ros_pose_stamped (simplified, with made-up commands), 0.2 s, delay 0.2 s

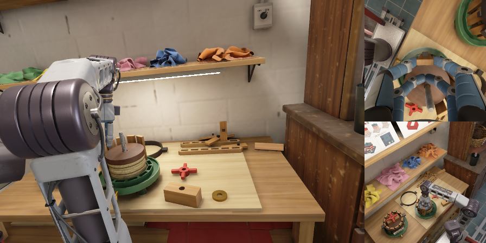R 573 133 193, -5 21 -98, 86 51 7, 26, tips 18 -21 146, 18 21 146, -18 6 141, -18 -6 141. Base. Camera -54 -240 458, 94 14 -31, 11 -99 -11
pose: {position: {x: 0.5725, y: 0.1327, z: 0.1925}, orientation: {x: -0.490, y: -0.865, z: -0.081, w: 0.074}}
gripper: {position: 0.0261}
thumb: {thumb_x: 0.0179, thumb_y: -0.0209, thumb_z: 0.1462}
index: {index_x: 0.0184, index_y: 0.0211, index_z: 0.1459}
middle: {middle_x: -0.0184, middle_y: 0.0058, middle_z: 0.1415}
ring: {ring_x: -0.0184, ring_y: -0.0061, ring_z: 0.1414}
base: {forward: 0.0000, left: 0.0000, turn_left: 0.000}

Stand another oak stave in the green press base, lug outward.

pose: {position: {x: 0.5741, y: 0.1290, z: 0.1890}, orientation: {x: -0.498, y: -0.861, z: -0.076, w: 0.072}}
gripper: {position: 0.0115}
thumb: {thumb_x: 0.0180, thumb_y: -0.0040, thumb_z: 0.1400}
index: {index_x: 0.0194, index_y: -0.0019, index_z: 0.1369}
middle: {middle_x: -0.0184, middle_y: -0.0011, middle_z: 0.1384}
ring: {ring_x: -0.0184, ring_y: 0.0008, ring_z: 0.1379}
